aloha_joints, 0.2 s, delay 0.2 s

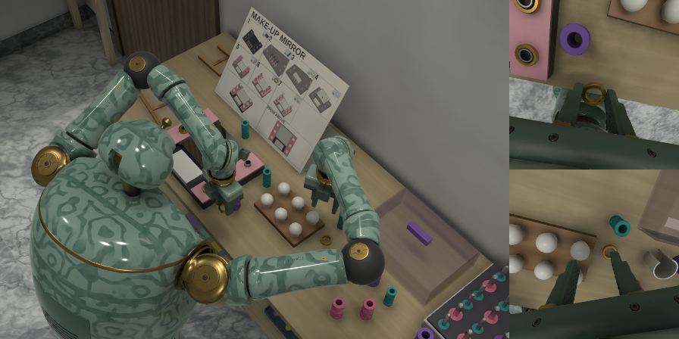R joints 135 55 -111 108 138 -106 70, 524 -281 108, -1 0 -100, 23 -97 0, 43. L joints 135 -1 -100 110 137 -85 115, 373 -70 93, 0 -1 -100, -25 -97 1, 31. Torso joints 148. Base. Camera -308 -689 1438, 48 37 -79, 61 -79 0
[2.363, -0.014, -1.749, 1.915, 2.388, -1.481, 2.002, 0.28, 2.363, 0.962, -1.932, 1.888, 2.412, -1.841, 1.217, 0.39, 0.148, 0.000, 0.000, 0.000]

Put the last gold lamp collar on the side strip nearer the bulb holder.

[2.286, 0.291, -1.746, 1.938, 2.384, -1.564, 1.787, 0.20, 2.309, 1.062, -1.846, 1.961, 2.405, -1.927, 0.779, 0.39, 0.149, 0.000, 0.000, 0.000]
